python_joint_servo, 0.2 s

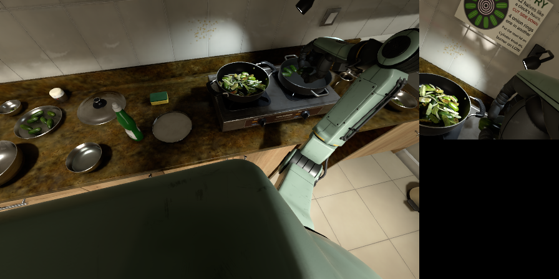R joints -34 51 104 48 -108 -14, 482 481 1167, -10 34 -94, 9 94 33, 10, tips 24 35 129, 24 73 131, 8 54 75, -13 52 68. Torso joints 560. Base. Head 76 58. Camera 47 67 1526, 13 51 -85, 97 -24 0
arm.servo_j([-0.585, 0.884, 1.820, 0.844, -1.886, -0.244])
arm.gripper.move(0.010)
arm.move_thumb(0.024, 0.035, 0.129)
arm.move_index(0.024, 0.073, 0.131)
arm.move_middle(0.008, 0.054, 0.075)
arm.move_ring(-0.013, 0.052, 0.068)
torso.move(0.560)
base.move(0.000, 0.000, 0.000)
head.move(1.328, 1.011)

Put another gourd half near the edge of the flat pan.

arm.servo_j([-0.586, 0.884, 1.822, 0.843, -1.887, -0.243])
arm.gripper.move(0.000)
arm.move_thumb(0.024, 0.039, 0.127)
arm.move_index(0.025, 0.068, 0.129)
arm.move_ring(-0.013, 0.051, 0.067)
base.move(0.023, 0.000, 0.002)
